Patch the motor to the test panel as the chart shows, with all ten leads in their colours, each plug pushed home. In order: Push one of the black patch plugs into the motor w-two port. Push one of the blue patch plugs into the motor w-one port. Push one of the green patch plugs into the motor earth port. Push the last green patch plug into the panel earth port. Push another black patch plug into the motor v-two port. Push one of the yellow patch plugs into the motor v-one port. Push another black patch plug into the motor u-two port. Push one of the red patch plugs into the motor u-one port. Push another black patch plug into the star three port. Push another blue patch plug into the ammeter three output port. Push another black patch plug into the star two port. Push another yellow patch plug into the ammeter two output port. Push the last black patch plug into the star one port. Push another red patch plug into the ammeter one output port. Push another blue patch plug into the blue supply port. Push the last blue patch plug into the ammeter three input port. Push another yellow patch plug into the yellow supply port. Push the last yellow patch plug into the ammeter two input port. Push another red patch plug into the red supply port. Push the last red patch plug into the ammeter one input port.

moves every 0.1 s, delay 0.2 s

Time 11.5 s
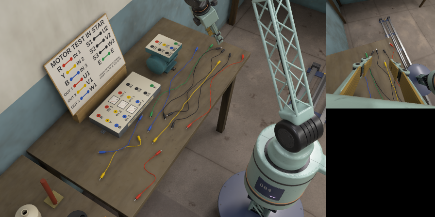C552 R574828640544587521545499411070e583676552

R508527529507512485500
R508525525506511487500
R507524521504507491500
R507519515503503495500
R504513509
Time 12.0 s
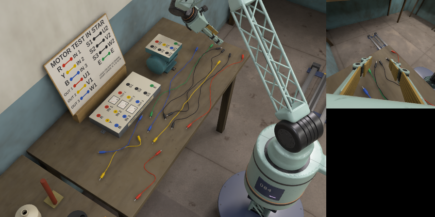C552 R579842655568572514521499402070e568702573

R501508504
R500503501
R499501500
hold
hold
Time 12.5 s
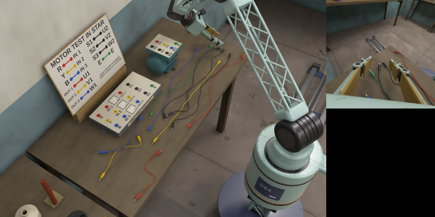C552 R580848658570570514520500402070e567706575

hold
R500508500500500500460
R500515500500500499460
R500518500500500499460
R500517500500500500460
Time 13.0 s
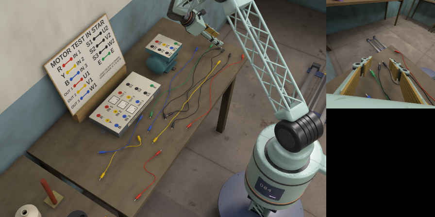C552 R580850658570570515520500402070e566708576

R500517500500500500467
R500518500
R500515500
R500513500
R500509500
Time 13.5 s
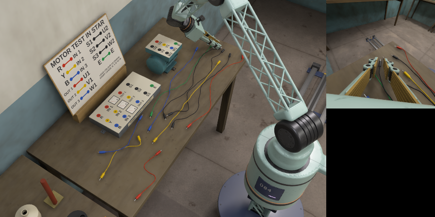C552 R580859658571569515520500402024e564714580

R500505500500500501476
hold
hold
hold
hold
